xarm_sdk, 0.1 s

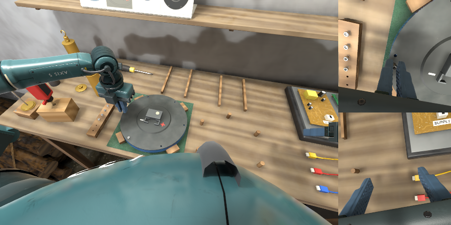R 412 -364 133, 49 4 -87, 9 -100 0, 76. L 406 276 65, -1 0 -100, -1 -100 0, 8. Base. Head 14 53. Camera 101 18 516, 58 15 -80, 24 -97 0
right.set_servo_cartesian([411.9, -364.3, 132.9, -180.0, -29.6, 5.1])
right.set_gripper_position(591)
left.set_servo_cartesian([405.7, 275.9, 65.1, -179.8, 0.4, -0.4])
left.set_gripper_position(61)
base.move(0.0, 0.0, 0.0)
head.move(14.0, 53.0)

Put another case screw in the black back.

right.set_servo_cartesian([411.8, -364.3, 132.9, -180.0, -29.6, 5.1])
left.set_servo_cartesian([407.6, 276.4, 63.1, -179.8, 0.5, -0.5])
left.set_gripper_position(0)
base.move(-0.1, 0.0, 0.0)
